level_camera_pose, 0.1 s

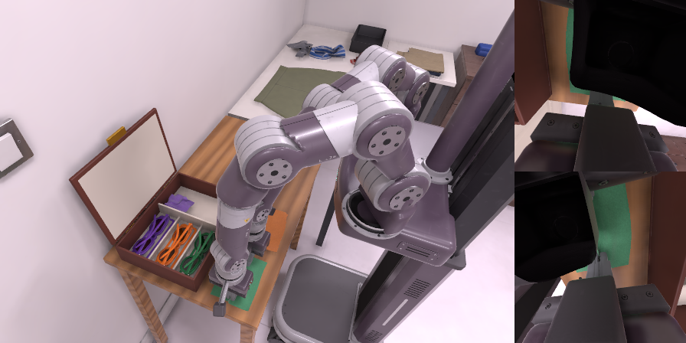R 14 798 453, -4 100 -7, -91 -1 40, 3. L -23 798 355, 2 100 6, 92 1 -39, 2. Base. Camera 813, 4 70 71, 100 -5 0
R504700363496600493409499540003 L494700339502600506592501461002 B500500500

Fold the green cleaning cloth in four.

R504699363495600493409499540000 L494699339502600506592500461000
